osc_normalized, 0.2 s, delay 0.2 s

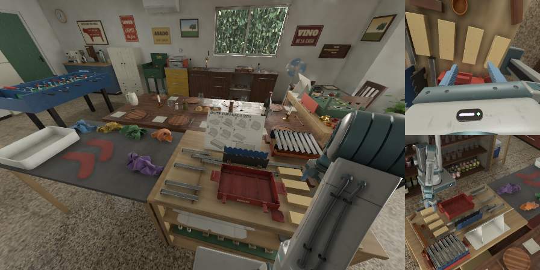R 468 -249 166, -1 1 -100, -97 -26 0, 70. Base. Camera 9 167 727, 79 16 -59, 20 -98 0

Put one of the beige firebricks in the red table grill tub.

[0.008, -0.036, -0.139, 0.002, 0.001, -0.113, -0.27, 0.000, 0.000, 0.000]
